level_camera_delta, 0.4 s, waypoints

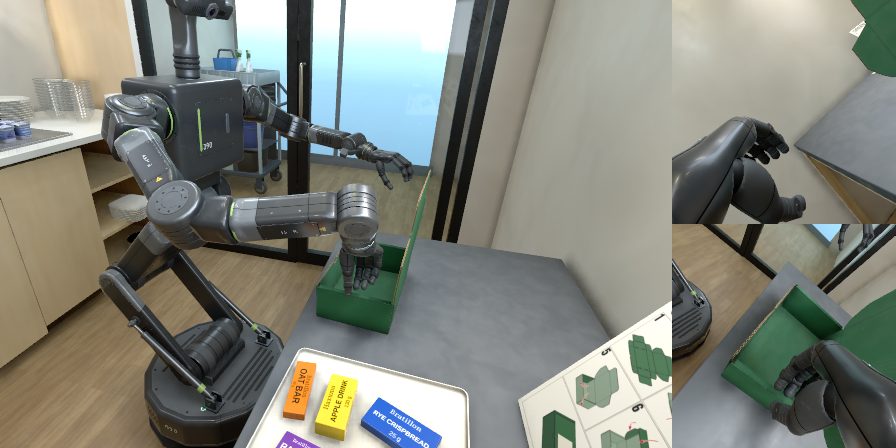R 52 449 646, -4 99 -10, 26 11 96, 12, tips 15 34 124, 21 60 125, 4 60 125, -12 61 122, -27 63 109. L 231 410 1207, 48 79 -38, -61 62 50, 54, tips 15 -12 124, 21 -81 125, 4 -82 125, -12 -82 122, -28 -84 109. Base. Camera 557, 2 43 90, 100 -5 0

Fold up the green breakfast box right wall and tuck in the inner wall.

R499513501500511500501t500500500i500500500m500500500r500500500l500501500 L500500500500500500501t500500500i500500500m500500500r500500500 B500500500
